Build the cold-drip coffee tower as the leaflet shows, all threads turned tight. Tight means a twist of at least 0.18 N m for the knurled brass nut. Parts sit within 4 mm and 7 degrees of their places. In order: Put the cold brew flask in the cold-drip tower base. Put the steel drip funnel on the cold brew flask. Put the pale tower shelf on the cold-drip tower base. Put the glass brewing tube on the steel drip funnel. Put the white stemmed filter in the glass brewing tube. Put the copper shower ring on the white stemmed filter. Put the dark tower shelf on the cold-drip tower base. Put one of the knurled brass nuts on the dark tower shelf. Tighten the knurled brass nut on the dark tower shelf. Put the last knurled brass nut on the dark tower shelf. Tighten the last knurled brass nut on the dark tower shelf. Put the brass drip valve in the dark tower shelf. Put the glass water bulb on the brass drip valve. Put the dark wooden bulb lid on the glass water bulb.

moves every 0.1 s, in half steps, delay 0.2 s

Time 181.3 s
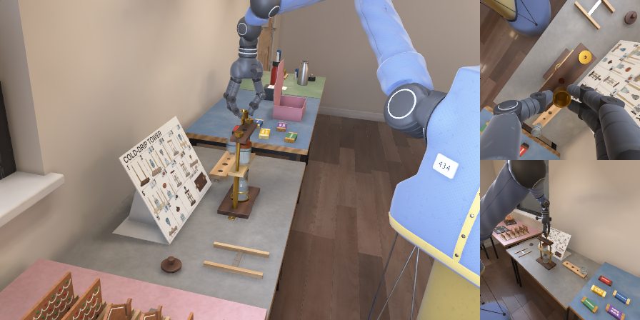C524 R507597575500600500408500461023t500477676i515522678m485524678e601486627

R509496488
R512496479
R513502477
R512508481
R506512490
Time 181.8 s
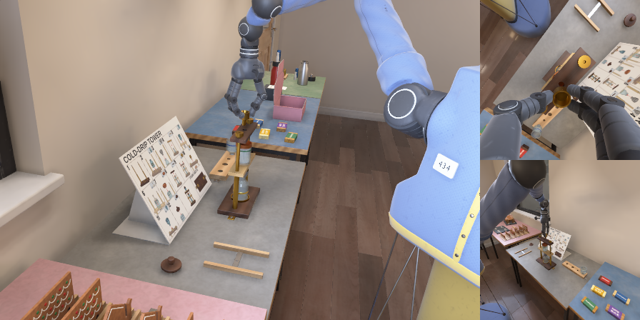C524 R508597573500600500408500461023t500477676i515522678m485524678e601487627

R504514495
R503516499
R503516499
R503518499
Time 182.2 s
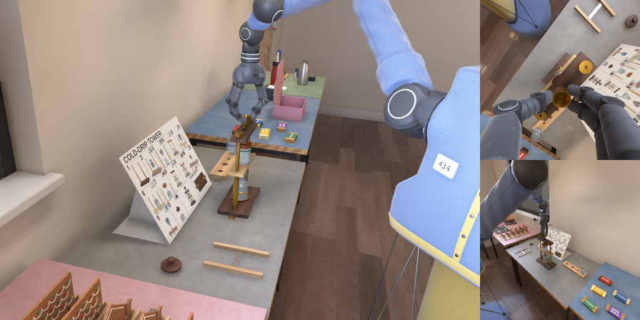C524 R509601571500600500408500461023t500477676i515522678m485524678e600488628

R504520500
R504516500
R503512499t500509497i500494498m500491498
Rt500503499i500498499m500497499
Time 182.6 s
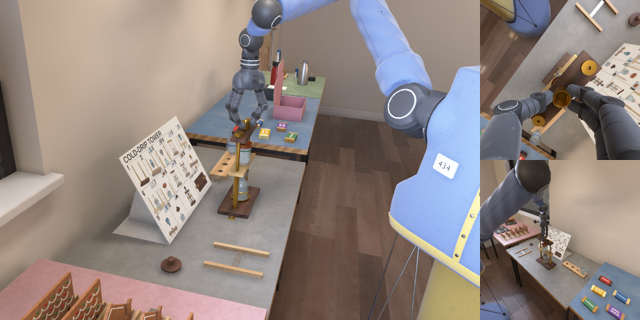C524 R509605571501600500408501461023t500477676i515522678m485524678e598491629

Rt500499500i500501500m500501500
Rt500498500i500502500m500502500
Rt500497500i500504500m500503500
Rt500496500i500505500m500504500
Rt500495500i500505500m500505500
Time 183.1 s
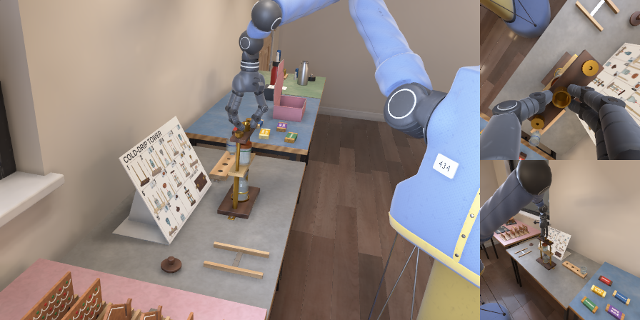C524 R509607571500600500408500461027t500475677i515523678m485526678e597492630

Rm500502500
hold
Rm500499500
hold
